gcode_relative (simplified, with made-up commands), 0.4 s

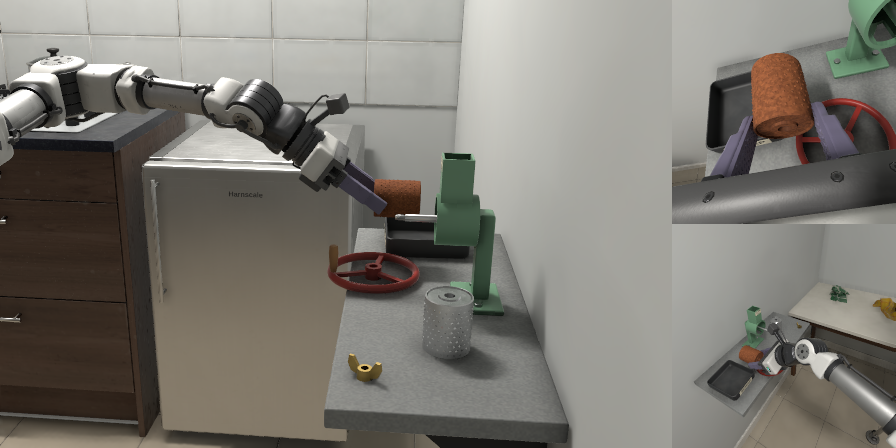R 785 243 101, 81 1 -58, 1 -100 0, 55. Base. Camera 811 -800 421, -8 94 -33, 100 9 1

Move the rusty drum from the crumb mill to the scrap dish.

G91 G1 X44.3 Y61.7 Z-11.5 A-0.1 B0.2 C0.9 S45.4
